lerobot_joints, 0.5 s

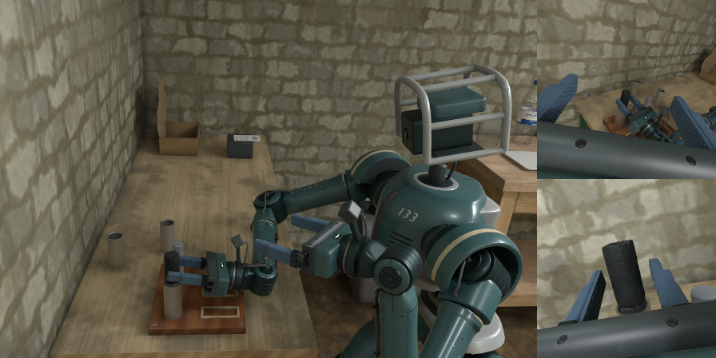R joints 69 18 -90 93 -33 -82 -82, 622 -37 146, 98 -8 20, -8 -100 -1, 53. L joints 46 29 12 127 -103 83 0, 449 197 357, 68 -73 -7, -73 -68 -3, 110. Torso joints 296. Base. Camera 664 903 780, -23 -89 -40, -97 23 6
{"right_j1.pos": 68.7, "right_j2.pos": 18.0, "right_j3.pos": -90.3, "right_j4.pos": 93.3, "right_j5.pos": -32.9, "right_j6.pos": -82.2, "right_j7.pos": -82.3, "right_grip.pos": 48, "left_j1.pos": 45.6, "left_j2.pos": 29.5, "left_j3.pos": 11.7, "left_j4.pos": 127.0, "left_j5.pos": -103.4, "left_j6.pos": 83.0, "left_j7.pos": -0.3, "left_grip.pos": 100, "t1.pos": 296.3, "forward.pos": 0.0, "left.pos": 0.0, "turn_left.pos": 0.0}

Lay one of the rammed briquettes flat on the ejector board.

{"right_j1.pos": 68.6, "right_j2.pos": 17.6, "right_j3.pos": -90.4, "right_j4.pos": 92.9, "right_j5.pos": -33.2, "right_j6.pos": -82.7, "right_j7.pos": -82.4, "right_grip.pos": 29, "left_j1.pos": 45.6, "left_j2.pos": 29.5, "left_j3.pos": 11.7, "left_j4.pos": 127.0, "left_j5.pos": -103.4, "left_j6.pos": 83.0, "left_j7.pos": -0.3, "left_grip.pos": 100, "t1.pos": 296.3, "forward.pos": -0.1, "left.pos": -0.1, "turn_left.pos": 0.0}
